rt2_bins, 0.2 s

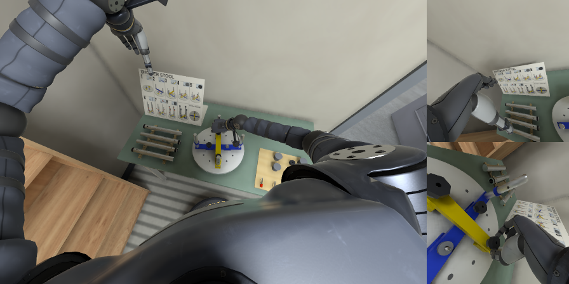R 532 -206 88, 35 -16 -92, 38 93 -1, 16, tips 12 25 124, 16 67 125, 7 44 63, -10 42 56, -22 42 51. L 603 24 539, 0 0 -100, -100 0 0, 96, tips 15 12 123, 21 -106 124, 4 -106 125, -13 -107 122, -28 -104 102. Base. Head -20 62. Camera 111 -23 819, 44 -16 -88, -34 -94 0

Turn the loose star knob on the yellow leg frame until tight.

0 128 128 128 128 128 128 212 125 113 131 127 141 131 128 128 130 128 127 129 128 128 129 128 128 128 128 128 128 0 128 128 128 128 128 128 128 128 128 128 128 128 128 128 128 128 128 128 128 128
